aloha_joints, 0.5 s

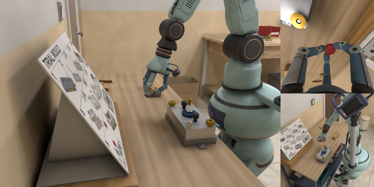R joints -6 4 138 -1 12 10, 369 45 103, 31 4 -95, 95 -5 31, 22, tips 0 -13 144, 24 13 145, -15 7 144. Torso joints 270. Base. Camera 562 871 428, -17 -92 -36, -98 18 0
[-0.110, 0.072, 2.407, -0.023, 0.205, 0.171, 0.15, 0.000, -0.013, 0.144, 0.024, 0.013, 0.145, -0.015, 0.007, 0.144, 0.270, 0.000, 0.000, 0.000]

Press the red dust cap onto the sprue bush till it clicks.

[-0.402, -0.033, 2.420, -0.085, 0.483, 0.471, 0.05, 0.000, 0.005, 0.133, -0.006, -0.004, 0.127, 0.013, -0.005, 0.125, 0.270, 0.000, 0.000, 0.000]
